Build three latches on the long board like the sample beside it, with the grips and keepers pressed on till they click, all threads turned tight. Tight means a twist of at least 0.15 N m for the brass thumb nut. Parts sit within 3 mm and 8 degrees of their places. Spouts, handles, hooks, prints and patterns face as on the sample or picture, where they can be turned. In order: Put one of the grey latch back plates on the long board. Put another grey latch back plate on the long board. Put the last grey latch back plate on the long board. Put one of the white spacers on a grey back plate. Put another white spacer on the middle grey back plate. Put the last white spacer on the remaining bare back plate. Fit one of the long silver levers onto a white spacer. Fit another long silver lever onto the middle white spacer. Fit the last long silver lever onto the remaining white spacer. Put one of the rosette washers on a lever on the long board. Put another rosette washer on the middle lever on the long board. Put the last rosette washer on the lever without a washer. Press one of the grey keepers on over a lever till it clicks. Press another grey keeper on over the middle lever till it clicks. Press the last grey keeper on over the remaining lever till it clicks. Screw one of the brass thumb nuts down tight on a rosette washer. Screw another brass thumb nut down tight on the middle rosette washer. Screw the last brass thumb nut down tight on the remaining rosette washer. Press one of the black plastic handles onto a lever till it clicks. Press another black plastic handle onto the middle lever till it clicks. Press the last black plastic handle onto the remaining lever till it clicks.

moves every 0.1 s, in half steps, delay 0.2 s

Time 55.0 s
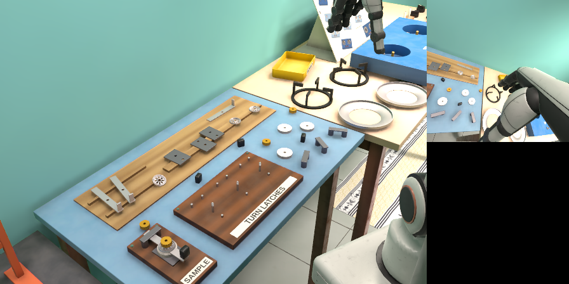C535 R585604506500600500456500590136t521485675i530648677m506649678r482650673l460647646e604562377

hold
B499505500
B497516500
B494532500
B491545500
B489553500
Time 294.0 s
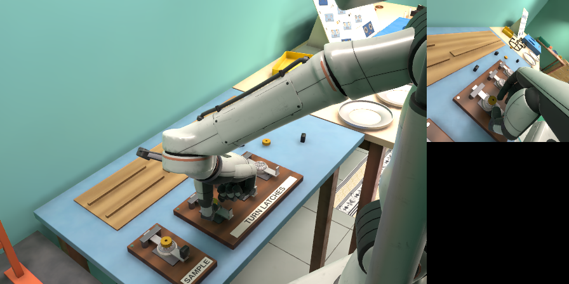C535 R499674432500600500548500588008t524545654i525587657m509562605r486557594l470555585e576559380

R470500513t503503500
R474500520
R481500525t503505499
R483502508
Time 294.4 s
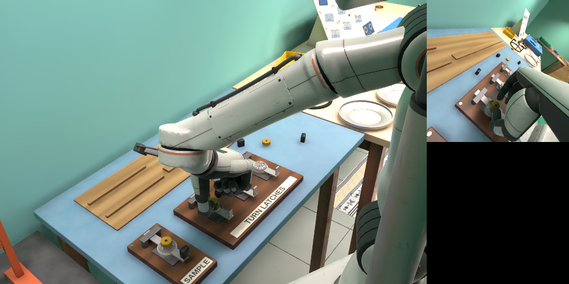C535 R496674435500600500547500588011t523542655i525588656m509562605r486557594l470555585e572559381

R480502474t501505499
R488498466t499500500
R511498483t499498500
R525500501
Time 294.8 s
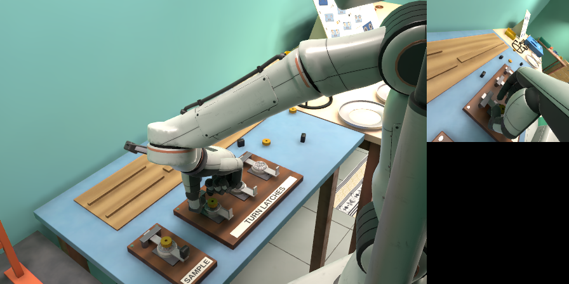C535 R491674435500600500548500588006t526547654i525588656m509562605r486557594l470555585e567559382

R530500504
R521500503i500498500
hold
hold
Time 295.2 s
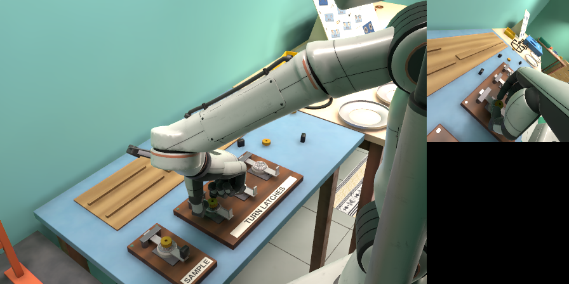C535 R494674434500600500548500588009t525545654i525589657m509562605r486557594l470555585e571559381

R502498498
R506498490
R510496481
R513498477
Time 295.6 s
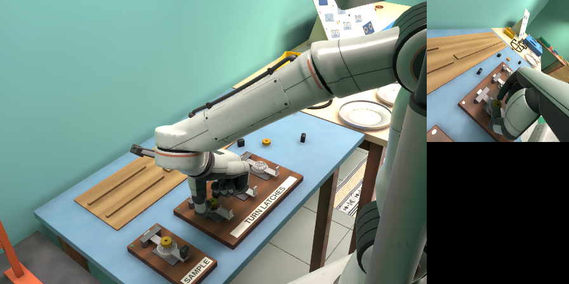C535 R495674434500600500548500588008t525545654i525588657m509562605r486557594l470555585e571559381

R514500480
R520500506
R523500532i500498499
R507500529
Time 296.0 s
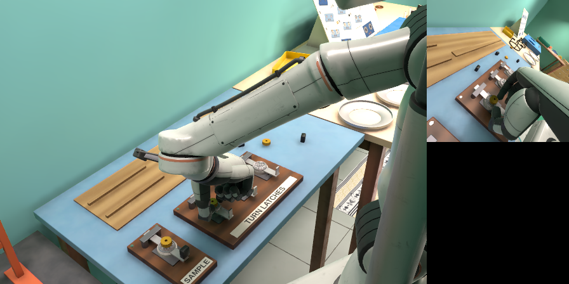C535 R498674430500600501548499588009t525545654i525589657m509562605r486557594l470555585e575559380

R486500511
R471498509t502502500
R469500515t503503500
R477500524t503504500
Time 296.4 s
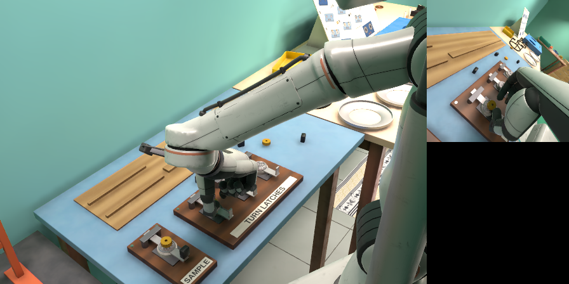C535 R499674434500600500548500588011t522543655i525588657m509562605r486557594l470555585e575559380

R484500522
R482500494t502506499
R480500466t500503499
R495500470t499499499
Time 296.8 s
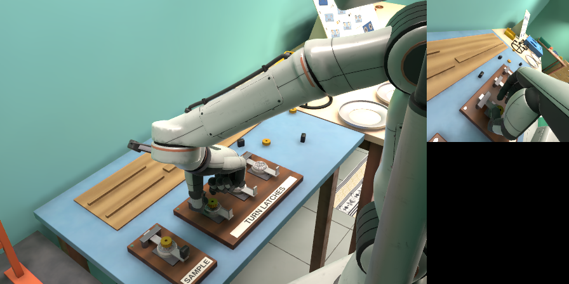C535 R493674438501600500548500588009t525545655i525588657m509562605r486557594l470555585e569559382

R518500490
R533500493t499498500
R537500483
R527500475
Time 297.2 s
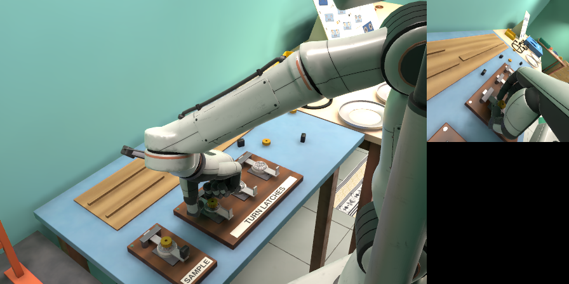C535 R491674434500600501547499588008t525546654i525589657m509562605r486557594l470555585e569559382

R522502479
R522502505i500496499
R522500532
R507500529i500499500
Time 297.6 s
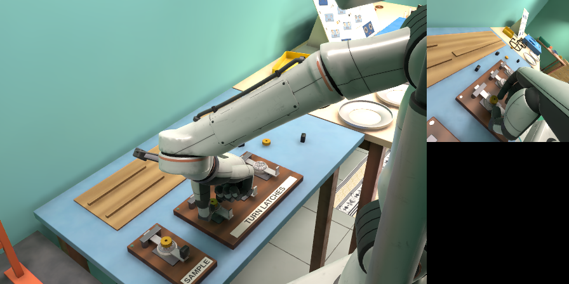C535 R498674430500600501548500588009t525545654i525589657m509562605r486557594l470555585e575559380

R488500511i500501500
R476498501t502503500
R477498499
R487500499t502503499
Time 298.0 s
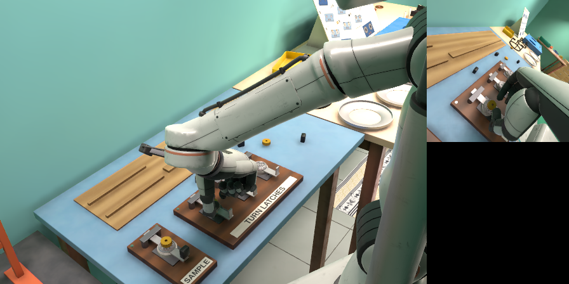C535 R499674434500600500548500588010t522543655i525588657m509562605r486557594l470555585e575559380

hold
R500498500
hold
Rt500502500i500497500
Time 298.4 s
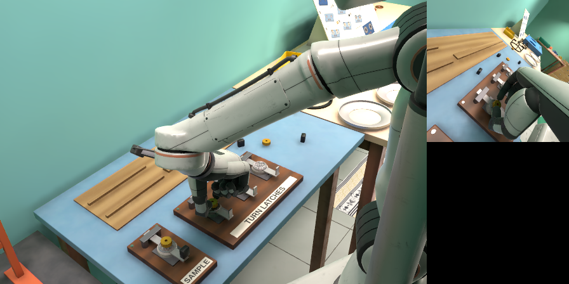C535 R495674434500600500548500588008t525546654i525588657m509562605r486557594l470555585e571559381

R502498502t500503500i501495500
R502496502t500499500
R502496502500502500500i500499500
R500498502500504500500t501508497i501493496m500500498r499500498l500500498
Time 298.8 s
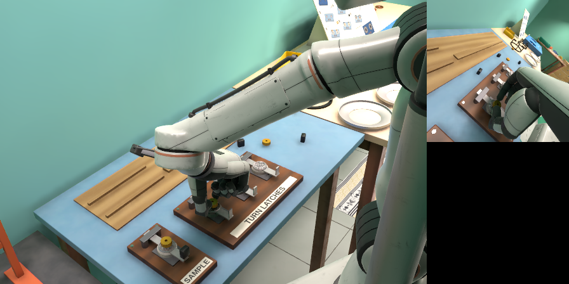C535 R495674434500600500548500588006t525547655i525586657m509562605r486557594l470555585e572559381

R500500500500506500500t501510496i501491495m500500496r500500496l501500496
R502500500500508500500t501511496i502490495m500500495r500500496
R502500500500510500500m500500495r500500496l501501496
R502500500500514500500t502512496i502489495m500500496r500501496
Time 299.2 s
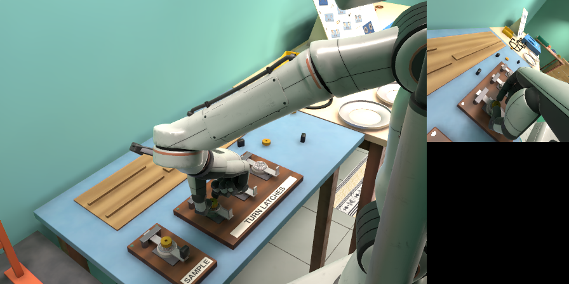C535 R495673434500600500550500587005t524547654i525585657m509562603r486557592l470556583e571559381

R502500500500518500500t502512495i502488494m500500496l500501497
R502500500500520500500t503513495r500501497l500501498
R502500500500522500500
R502500500500522500500t503514494i502486493m500501498r499502498l500501499
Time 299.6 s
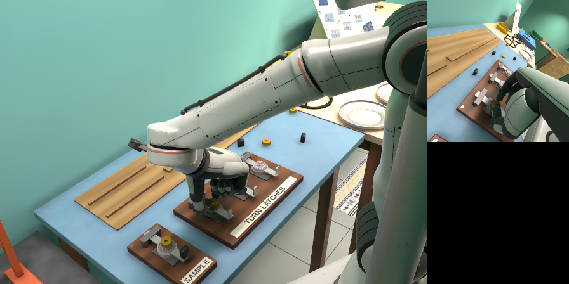C535 R495673434500600500559500581005t524547655i526585657m509562597r486557587l470557578e568559382

R502500502498522500500
R502502502498522500500
R502502500500522500500t503516493i502485492m500500499r500501499l500500499
R502502500500522500500
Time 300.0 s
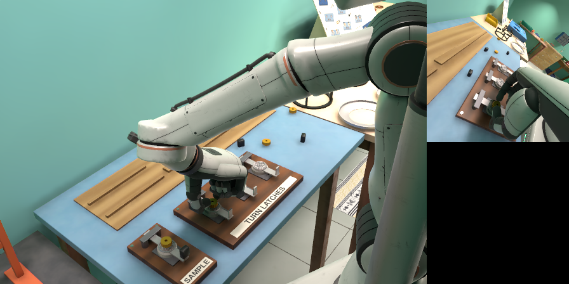C535 R495673434500600500571500570005t524547655i526585657m509563594r486559584l469558577e563560383

R502500500500522498500
R502500500500522498500t504517492i503483491m500500499r500500498l501500499
R502502500500522500500
R502502500500522500500t504519491i503482490m500500498r500501498l501500499
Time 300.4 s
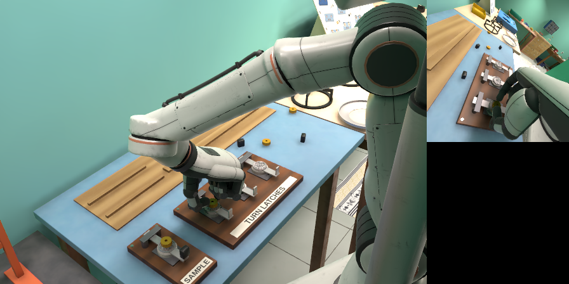C535 R495673434500600500582500558005t523547655i526585657m509563593r486560583l469558576e559560385

R502502500500522500500
R502502500500522500500
R502502500500524500500t505520490i503481489l500501499
R502502500498522500500
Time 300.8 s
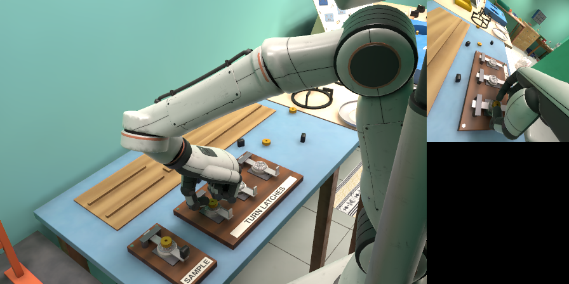C535 R495673434501600500590499544005t523547655i526585657m509563592r486560582l470558574e555561387

R502502500498522500500t505521489i503480488m500501499r499501499
R500500500500522500500
R502500500500524500500t505523489i504479488m500501498r500501498l500500499
R502500500500522500500
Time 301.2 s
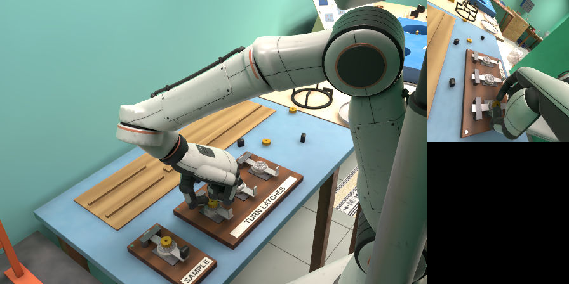C535 R495673434500600500596500528005t523547655i526585657m509563591r486561581l469559574e552562389

R502500500500516500500
R500502502500510500500
R500502502500508500500
R502502502500508500500
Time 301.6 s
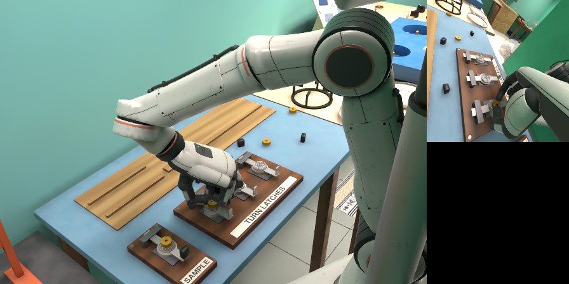C535 R495673434501600500599499514006t523548655i528585657m509564589r486561579l469559573e549563390

R502502502500508500500
R502502502500508500500
R502502502500514502500t507522488
R502502502500520502500
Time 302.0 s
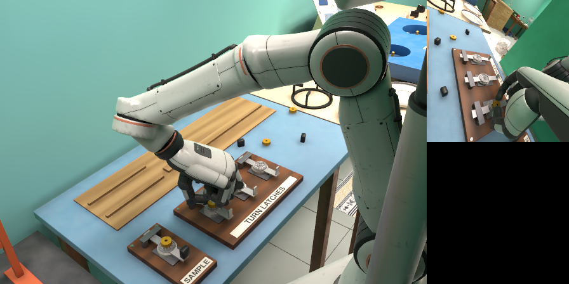C535 R495673434501600500600499508006t522548655i528585657m509564589r486561579l469559573e548564391

R500502502498522500500
R500502502498522500500
R500502502500516500500
R502502500500512500500t510523488
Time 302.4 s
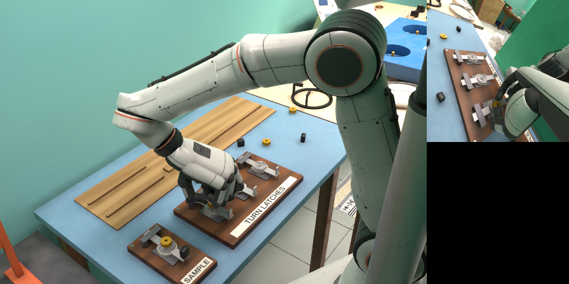C535 R495673434501600500600499495006t521548655i528585657m509564589r486561579l469559573e547564393

R502502500500508500500
R502502500500508502500
R502502502500508502500
R500500502500508500500
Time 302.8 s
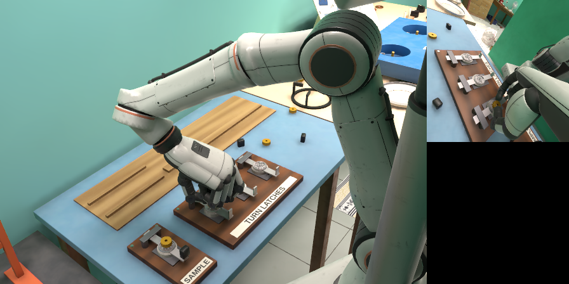C535 R495673434501600499599499486005t521548655i528585657m509564589r486561579l469559573e546565394

R500500502500508500500
R502502502500508500500
R502500502500508500500
R500500502500510500500t511523488
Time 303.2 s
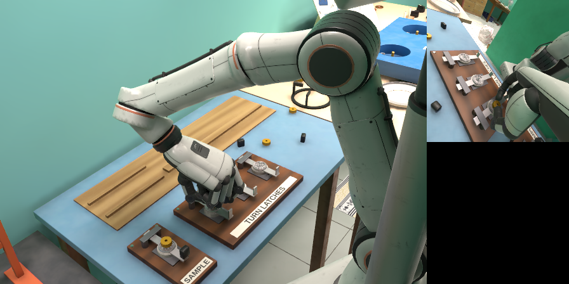C535 R495673434501600500598499481005t521548655i528585657m509564589r486561579l469559573e545565395

R500500502500510500500
R502500502500508502500
R503500503500514502500
R501500504500518500500t512523488
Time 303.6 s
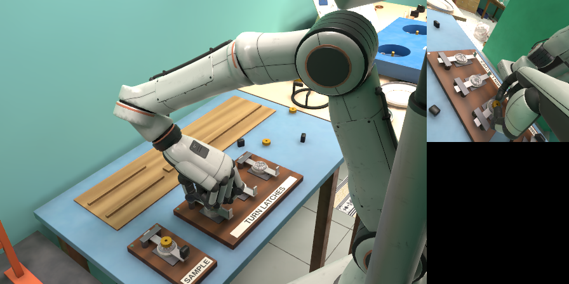C535 R495673434501600500597499475005t521548655i528585657m509564589r486561579l469559573e545565396

R501500504500514500500
hold
hold
R502498500500500500500
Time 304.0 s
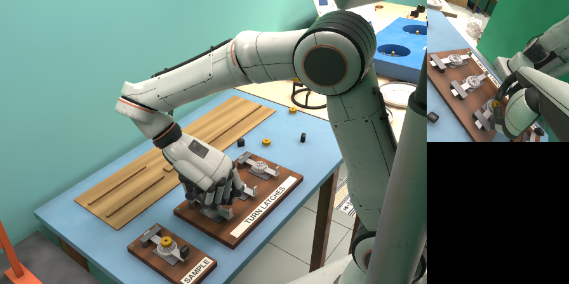C535 R495673434501600500594499466005t521548655i528585657m509564589r486561579l469559573e545566397

Rt513523487
hold
hold
R502498500500500500500
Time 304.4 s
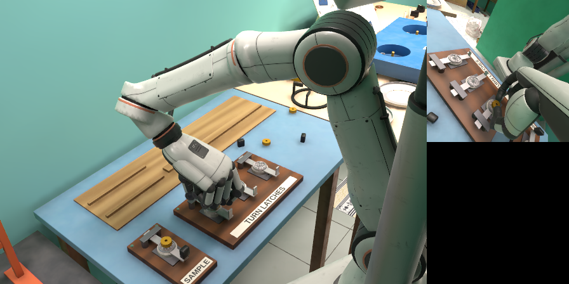C535 R495673433501600500594499466005t522548655i528585657m509564589r486561579l469559573e545566396

hold
hold
hold
Rt510522488
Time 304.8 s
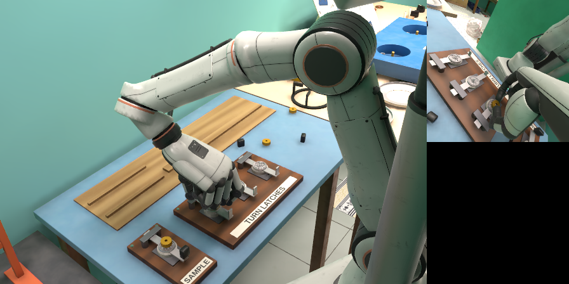C535 R495673433501600500594499467005t524548655i528585657m509564589r486561579l469559573e545566396

R503500503t505511495i500490495
R504500507500502502500t500499500i500500501
Ri500501500
R503500505500502500500t500498500i500502500
R500500502t500497500i500503500
Ri499503500m500499505r500498503l501498503
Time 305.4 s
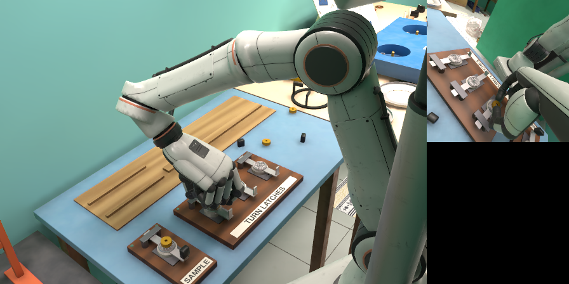C535 R495673434500600500594500466006t524547655i528585658m509564589r486561579l469559573e545566396

Ri498502500m500498510r500496505l501497504
Ri498501499m500497511r500497509l501497505
Ri498500499m499500508r500499508l501499507
Rt500501500m499500506r500500506
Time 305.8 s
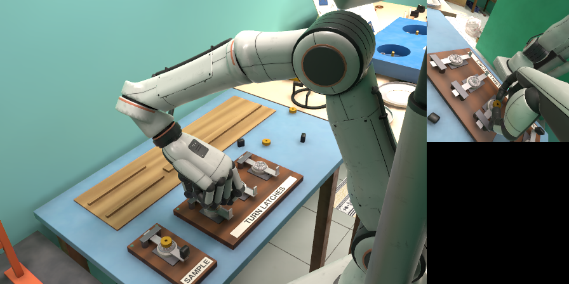C535 R495674434501600500594499465010t524545655i527588657m509563595r486559583l469557575e544566397

Rl501500505
Rr500500503
Rl500500502
hold
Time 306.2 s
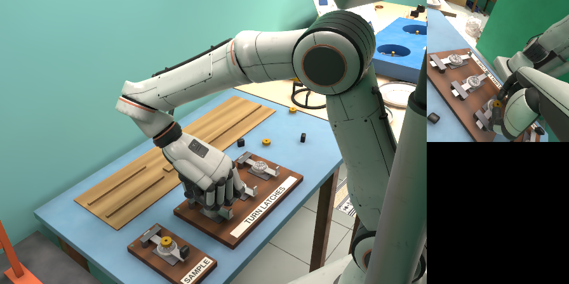C535 R495674434501600500594499465009t524545655i525589657m508561604r486558591l470556583e544566397

hold
R502492500m500500501
R504480499t500499500i499500500
R515472521t500494500i499505500
R530470553
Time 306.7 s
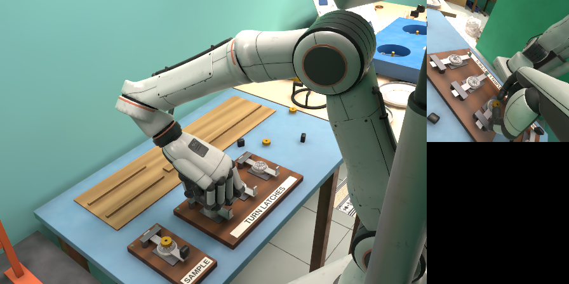C535 R495673434501600500594499465009t524545655i525589657m509561605r486558593l470556585e545566397

R544476578500498502500
R551486589
R556492594
R554496595502498498500
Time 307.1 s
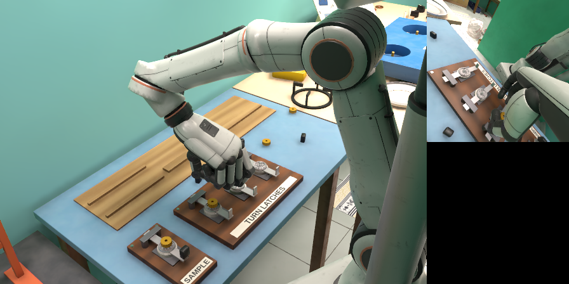C535 R502667446500600499594500466017t524539655i524594657m509561605r486558593l470556585e548565398

R554498596
R554500595502498500500
R554500595
R553500593502498500500
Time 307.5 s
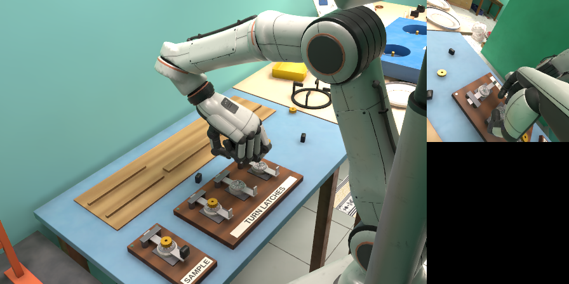C535 R513666467500600499594500467017t524539655i524594657m509561605r486558593l470556585e550566405

R553500593504498499500
R554500595504498499500
R554500595504496499500
R553500593
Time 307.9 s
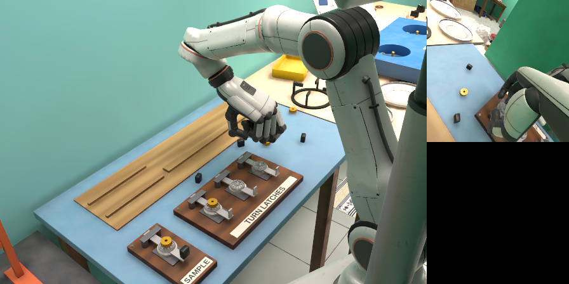C535 R524667487499600499595500468017t524539655i524594657m509561605r486558593l470556585e550569413

R554500595
R554500595502498500500
R553500593
R553500593504498499500
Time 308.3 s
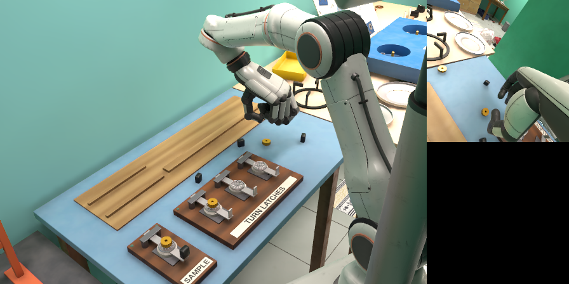C535 R536667508500600498595500470017t524539655i524594657m509561605r486558593l470556585e551575424

R552504593
R552508597504496501500
R551516591
R550526587
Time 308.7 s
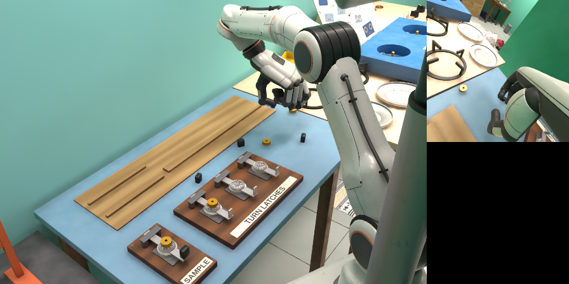C535 R547667528500600498596500471017t524539655i524594657m509561605r486558593l470556585e552584437

R541538575504498499500
R529548557
R516544533
R505532515
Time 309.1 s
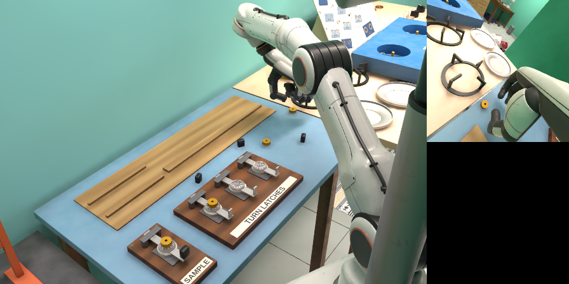C535 R557674545500600498596500472017t524539655i524594657m509561605r486558593l470556585e554598451

R501518504
R500506498502498502500
hold
R500496498
